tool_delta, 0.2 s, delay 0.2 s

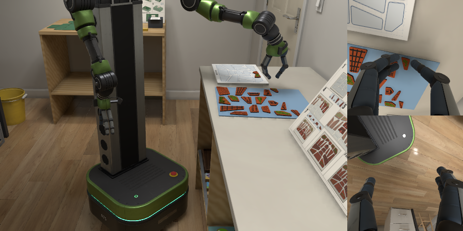R -302 697 1330, 2 99 -15, 44 -14 -89, 126, tips 0 -75 146, 12 74 147, -12 74 147. L 442 461 1386, 0 100 1, 100 0 7, 23, tips 0 21 146, 12 -20 146, -12 -20 146. Base. Camera 1347, 0 43 90, 100 -1 0

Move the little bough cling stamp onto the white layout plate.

R500500500i500500500m500500500 L467505522499499492501t500500500i500500500m500500500 B500500500
